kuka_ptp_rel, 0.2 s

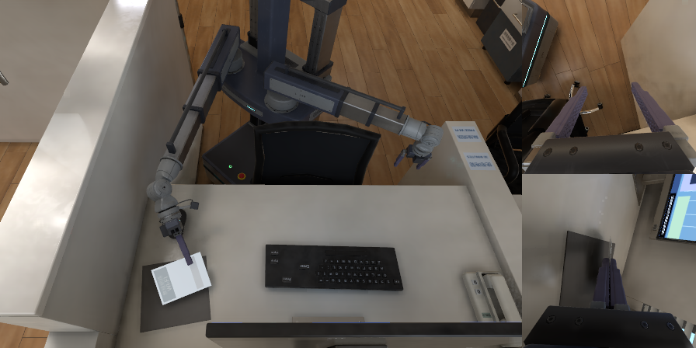R joints -32 168 199 48 -48 34, 762 440 834, 27 83 -49, 20 45 87, 0. L joints 106 99 88 -10 -90 -72, -151 725 716, -16 -5 -99, -56 83 5, 80. Torso joints 462. Camera 814 791 1782, -39 -37 -84, -71 71 1

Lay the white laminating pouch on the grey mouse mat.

R: PTP_REL {A1 -0.80, A2 10.2, A3 10.0, A4 -5.76, A5 2.59, A6 6.55}
